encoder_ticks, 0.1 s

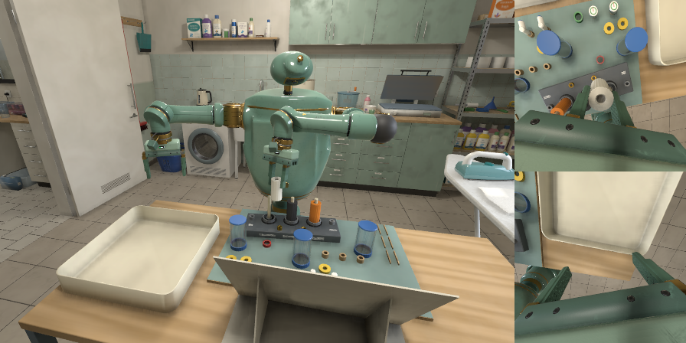R joints 103 73 -86 109 137 -123 55, 424 -385 1092, 1 -1 -100, 41 -91 1, 110. L joints 104 19 -88 113 123 -107 104, 404 11 1085, 17 -7 -98, -41 -91 -1, 36. Torso joints 354. Base. Camera 1211 115 1479, -90 -19 -40, -21 98 0
3218,2877,1074,3291,3612,648,2676,110,3237,2260,1046,3329,3448,831,3227,36,354,0,0,2048

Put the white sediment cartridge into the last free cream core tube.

3217,2875,1074,3290,3611,649,2676,110,3244,2194,1045,3313,3449,838,3275,32,355,0,0,2048
